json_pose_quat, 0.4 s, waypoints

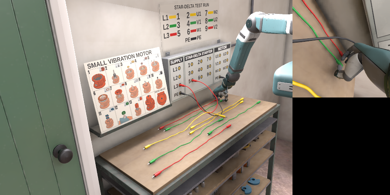R 636 -311 881, -2 -35 -94, 100 -5 0, 10, tips 17 29 107, 18 65 108, 6 44 74. Camera -183 1025 1472, 72 -61 -33, -66 -74 -9
{"arm": {"position": [0.636, -0.311, 0.881], "rotation": [0.122, 0.714, 0.677, -0.129], "gripper": 0.010, "thumb": [0.017, 0.029, 0.107], "index": [0.018, 0.065, 0.108], "middle": [0.006, 0.044, 0.074]}}

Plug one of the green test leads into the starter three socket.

{"arm": {"position": [0.639, -0.311, 0.871], "rotation": [0.123, 0.713, 0.678, -0.128], "gripper": 0.002, "thumb": [0.017, 0.034, 0.107], "index": [0.018, 0.060, 0.108]}}
